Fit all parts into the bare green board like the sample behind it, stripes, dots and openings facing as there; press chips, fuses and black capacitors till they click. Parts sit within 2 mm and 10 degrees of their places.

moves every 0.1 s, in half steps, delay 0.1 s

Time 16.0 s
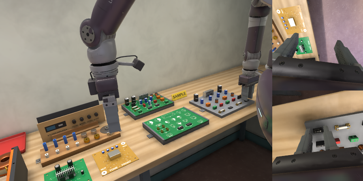C521 R633622482500600500412500453031e630498463 L477570367501600500514500401094e525469339

hold
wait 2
R500498497
hold
hold
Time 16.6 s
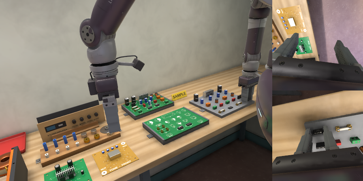C521 R633623482500600500412500453031e630499463 L477570367501600500514500401094e525469339

R500498497
hold
hold
R501496499
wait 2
R500498497500500500469
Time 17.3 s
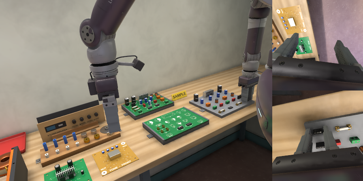C521 R633623482500600500412500453031e630499463 L477570367501600500514500401094e525469339

hold
hold
hold
R501494499
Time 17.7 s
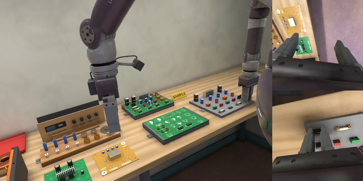C521 R633623482500600500412500453019e630499463 L477570367501600500514500401094e525469339

R501480499
R496466496
R477466484
R453474471
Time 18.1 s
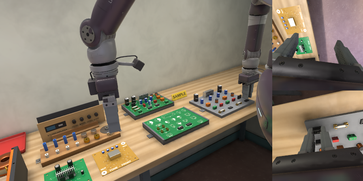C521 R631618481500600500412501453019e628494461 L477570367501600500514500401094e525469339

R427482458
R411488449
R403494444
R401498442e419496473 Le500498500
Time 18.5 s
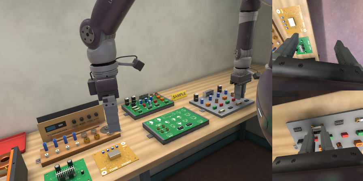C521 R614615472501600501412501453019e615490458 L477570367501600500514500401094e525469339

R401498442e419500456 Le499498499
R403498444e421502444 Le500498500
R403498444e425504440 Le499500501
R403498444e422504446
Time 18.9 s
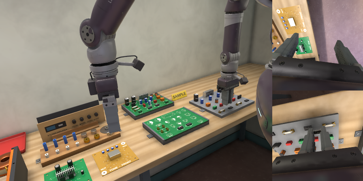C521 R593616461500600501412501453019e598490448 L477570366501600500514500401094e525469340

R401498442e423502454
R401500442e422500455
R401500442e426502454
R400500444e430504449
